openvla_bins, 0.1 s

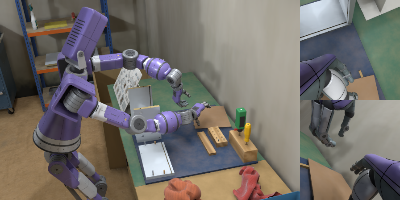R 306 89 2006, 49 45 75, 39 -88 28, 96, tips 15 -12 123, 21 106 124, 4 106 125, -12 107 121. L 219 -8 2041, 75 23 62, 51 -80 -32, 24, tips 15 -28 125, 21 -66 125, 4 -67 125, -12 -67 121. Base. Camera 1999, -6 -87 -49

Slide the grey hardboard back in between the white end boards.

128 128 128 128 128 128 254 128 128 128 128 128 128 128 128 128 128 128 128 132 135 134 132 139 131 64 128 128 128 128 128 128 128 128 128 128 128 128 128 128 128
